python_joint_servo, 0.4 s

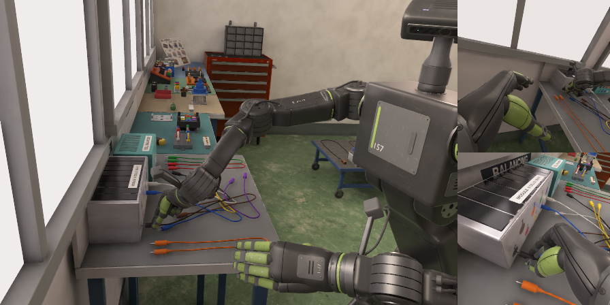R joints 82 14 -108 55 -127 89 -19, 652 -232 43, 46 -10 -88, -20 -98 1, 2, tips 16 35 124, 16 57 126, 6 45 63, -10 43 56, -22 41 51. L joints 31 50 -26 99 101 -43 14, 526 163 191, -2 -85 -53, -96 17 -23, 96, tips 15 12 123, 21 -106 124, 4 -106 125, -13 -107 122, -28 -104 102. Torso joints 455. Base. Camera 833 653 602, -37 -86 -36, -92 38 6
right.servo_j([1.424, 0.243, -1.878, 0.962, -2.221, 1.560, -0.338])
right.gripper.move(0.002)
right.move_thumb(0.016, 0.035, 0.124)
right.move_index(0.016, 0.057, 0.126)
right.move_middle(0.006, 0.045, 0.063)
right.move_ring(-0.010, 0.043, 0.056)
right.move_little(-0.022, 0.041, 0.051)
left.servo_j([0.545, 0.870, -0.455, 1.734, 1.768, -0.750, 0.247])
left.gripper.move(0.096)
left.move_thumb(0.015, 0.012, 0.123)
left.move_index(0.021, -0.106, 0.124)
left.move_middle(0.004, -0.106, 0.125)
left.move_ring(-0.013, -0.107, 0.122)
left.move_little(-0.028, -0.104, 0.102)
torso.move(0.455)
base.move(0.000, 0.000, 0.000)

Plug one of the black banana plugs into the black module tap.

right.servo_j([1.420, 0.227, -1.877, 0.927, -2.220, 1.550, -0.354])
right.gripper.move(0.000)
right.move_thumb(0.019, 0.046, 0.121)
right.move_index(0.018, 0.044, 0.121)
right.move_little(-0.021, 0.041, 0.052)
left.servo_j([0.546, 0.869, -0.456, 1.732, 1.768, -0.751, 0.247])
base.move(0.000, 0.000, 0.001)
